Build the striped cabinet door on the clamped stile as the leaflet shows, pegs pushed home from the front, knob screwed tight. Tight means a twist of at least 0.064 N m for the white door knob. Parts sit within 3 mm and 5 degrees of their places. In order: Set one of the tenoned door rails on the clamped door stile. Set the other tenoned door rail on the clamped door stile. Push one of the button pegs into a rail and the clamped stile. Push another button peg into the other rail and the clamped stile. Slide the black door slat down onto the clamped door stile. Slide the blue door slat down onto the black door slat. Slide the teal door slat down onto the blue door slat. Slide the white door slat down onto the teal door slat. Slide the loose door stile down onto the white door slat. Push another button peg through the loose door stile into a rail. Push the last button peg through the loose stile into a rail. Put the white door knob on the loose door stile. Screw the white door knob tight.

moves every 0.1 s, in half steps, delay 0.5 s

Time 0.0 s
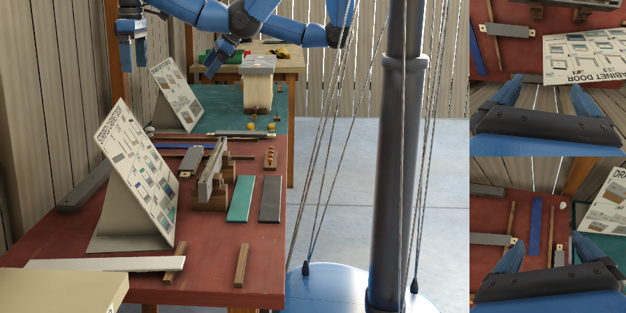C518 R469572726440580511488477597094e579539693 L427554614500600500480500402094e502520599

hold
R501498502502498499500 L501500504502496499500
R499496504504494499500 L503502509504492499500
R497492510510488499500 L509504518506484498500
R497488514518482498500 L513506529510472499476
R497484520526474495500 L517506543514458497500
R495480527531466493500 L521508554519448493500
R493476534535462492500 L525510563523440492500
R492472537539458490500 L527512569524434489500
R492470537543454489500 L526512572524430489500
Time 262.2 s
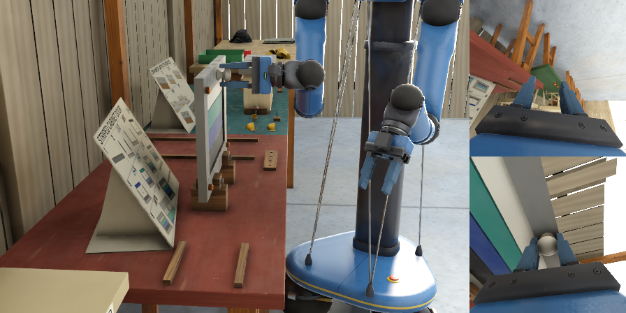C518 R486556600400500509501401516036e553590667 L574612535460579454574498433048e630601626

hold
hold
hold
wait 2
R501498502510500499500
R501500502533500497500
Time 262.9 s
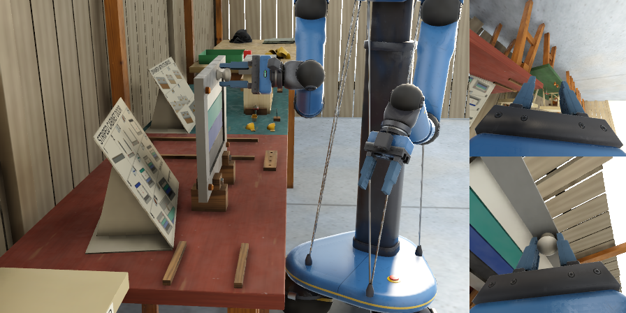C518 R486556600400500509503404528036e553590667 L574612535460579454574498433048e630601626

R500500500560500496500
R500500500583500494500
R501498502597500493500
R501498502603500491500
R500500500603500491500
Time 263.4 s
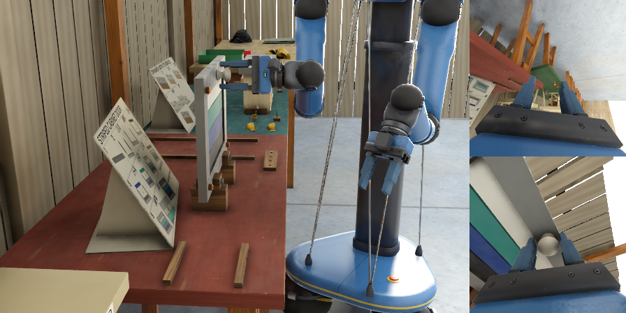C518 R486556600400500509502403525047e553590667 L574613535460579454574498433048e630601626

R500500500604500493500
R500500500604500493500
R500500500603500491500
R501498502603500491500
R501498502604500493500
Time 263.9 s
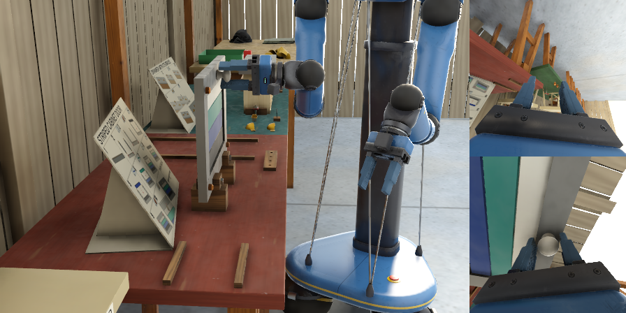C518 R486556600400501510495414449047e553589667 L574613535460579454574498433048e630601626

R500500500604500493500
R500500500604500493500
R500498500604500493500
R501498502605500492500
R501500502604500493500
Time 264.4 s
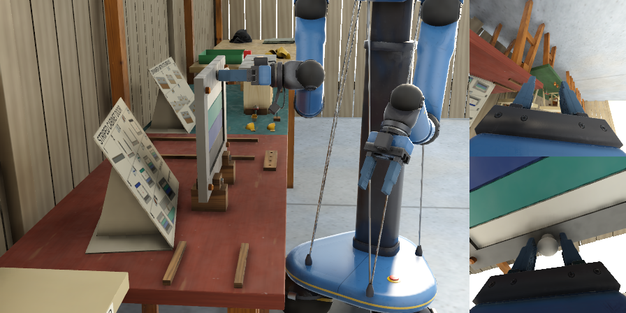C518 R486556600400501510490495401047e553589666 L574613535460579454574498433048e630601626

R500500500604500493500
R500498500604500493500
R500498500603500491500
R500500500604500493500
R500500500604500493500
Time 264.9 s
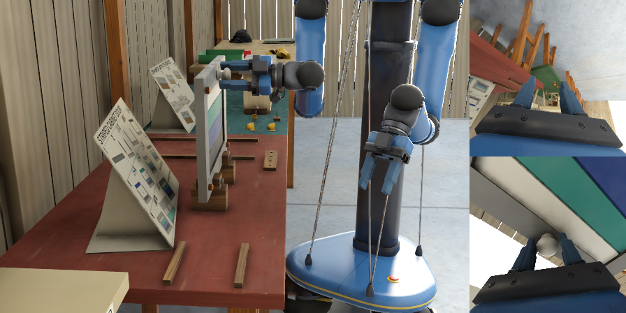C518 R486556600400500510494581442047e553590667 L574613535460579454574498433048e630601626

R501500502604500493500
R501500502604500493500
R500500500604500493500
R500500500604500493500
R500498500604500493500
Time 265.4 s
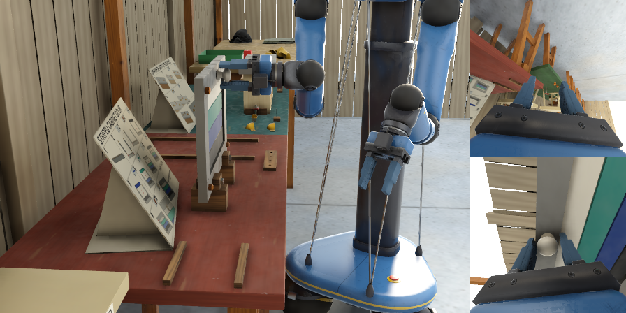C518 R486556600400500509503593536047e553590667 L574613535460579454574498433048e630601626

R500498500604500493500
R500500500597500493500
R501500502581500494500
R501500502558500496500
R500500500527500499500
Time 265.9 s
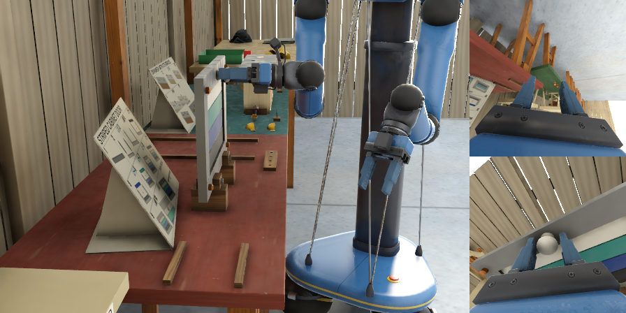C518 R486556600400500509508521597047e553590667 L574613535460579454574498433048e630601626

R500500500506500500500
R500498500
R500498500500500500486
hold
hold
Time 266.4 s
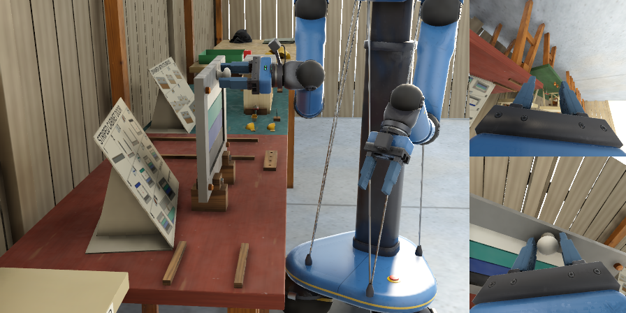C518 R486556600400500509507443582047e553590667 L574613535460579454574498433048e630601626

hold
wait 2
R500500500489500500500
R500500500465500502497
R500500500440500504500
R500500500417500506500
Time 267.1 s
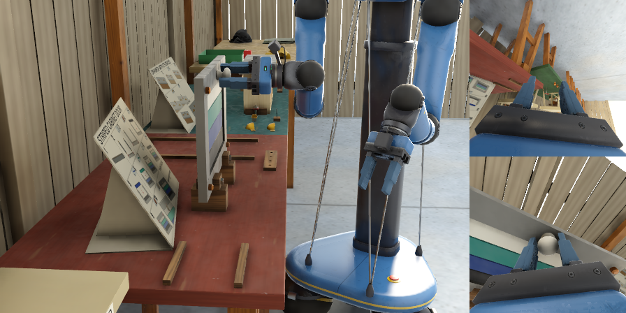C518 R486556600400500509507441580037e553590667 L574613535460579454574498433048e630601626

R501500502403500507500
R501500502396500507500
R500500500396502507500
R498500501396502507500
R499500503396500507500
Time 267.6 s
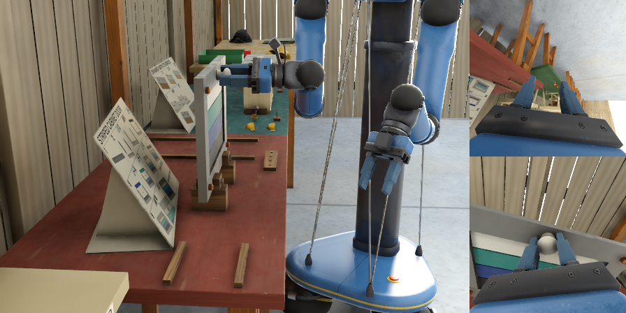C518 R486556600400500509508463592036e553590667 L574613535460579454574498433048e630601626

R501500502396500507500
R501500502396502507500
R501500502396502507500
R498500501396500507500
R498502501396500505500
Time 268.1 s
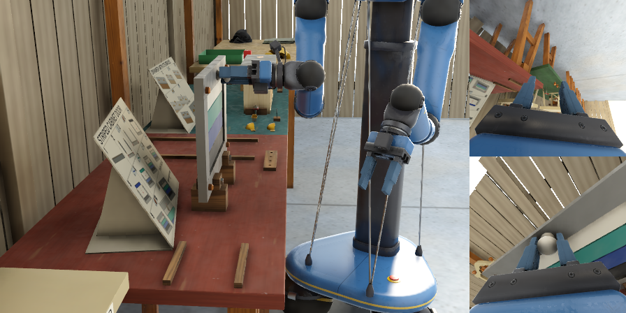C518 R486556600400500509507555583036e553590667 L574613535460579454574498433048e630601626

R501502502396500505500
R501502502396500507500
R498502501396500507500
R498502501396500505500
R500502500396500505500
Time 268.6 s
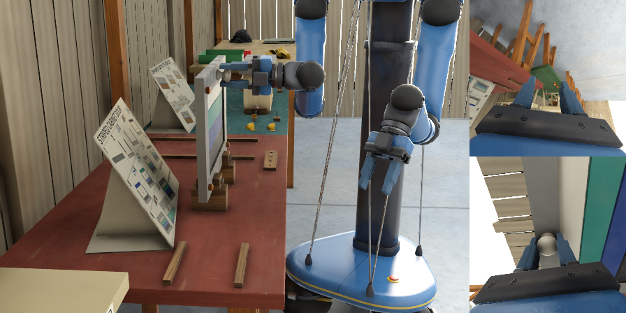C518 R486556600400499509499600500036e553590667 L574613535460579454574498433048e630601626

R500502500396500505500
R500502500396500507500
R498502501396500507500
R498502501396500507500
R500502500396500507500
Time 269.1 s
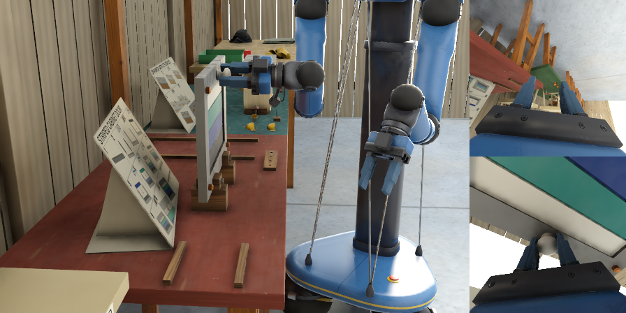C518 R486556600400499510491554416036e553589667 L574613535460579454574498433048e630601626

R500502500396500507500
R500502500396500507500
R498502501396500507500
R500502500396500507500
R500502500403500507500
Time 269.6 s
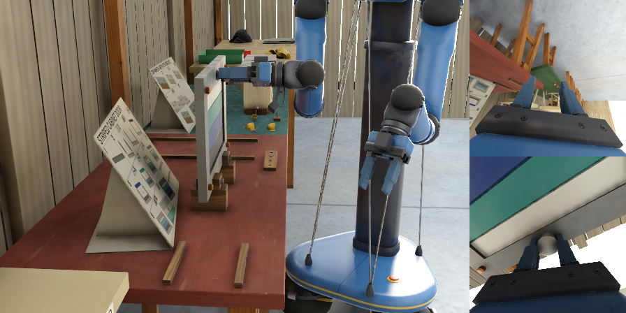C518 R486556600400500510491459409036e553589666 L574613535460579454574498433048e630601626

R500500500419500506500
R498500501444500503500
R500500500473500501500
R500500500
hold
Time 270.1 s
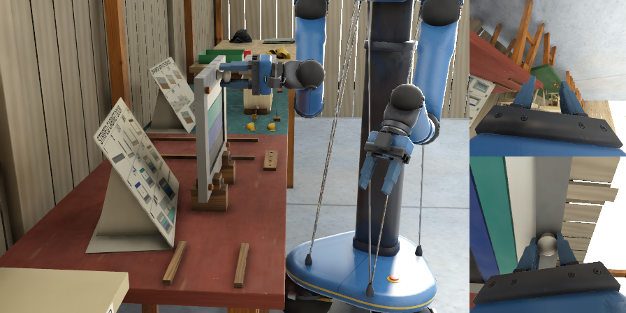C518 R486556600400500509498401485036e553590667 L574613535460579454574498433048e630601626

R500500500500500500500
hold
hold
R500500500500500500511
hold
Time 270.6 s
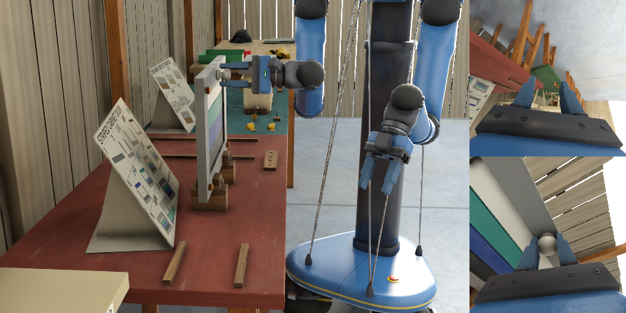C518 R486556600400500509502404528036e553590667 L574613535460579454574498433048e630601626

hold
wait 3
R500500500510500499500
R500500500533500497500
R500498500558500496500
R500498500583500494500
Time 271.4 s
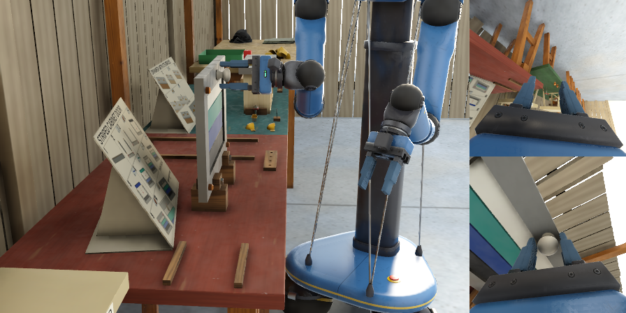C518 R486556600400500509502404528047e553590667 L574613535460579454574498433048e630601626

R501498502599500492500
R501500502604500493500
R500500500602500493500
R500500500604500493500
R500498500604500493500
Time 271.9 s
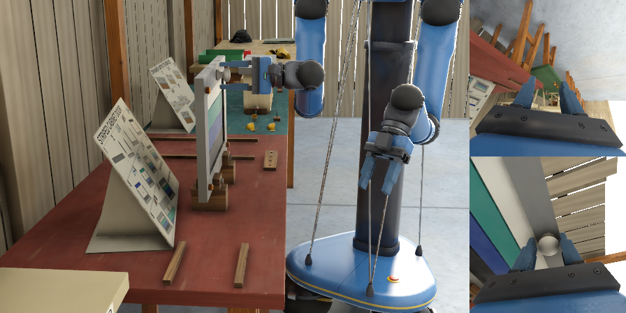C518 R486556600400500509500400504047e553590667 L574613535460579454574498433048e630601626

R501498502604500493500
R501498502604500493500
R500500500604500493500
R500500500604500493500
R500500500604500493500
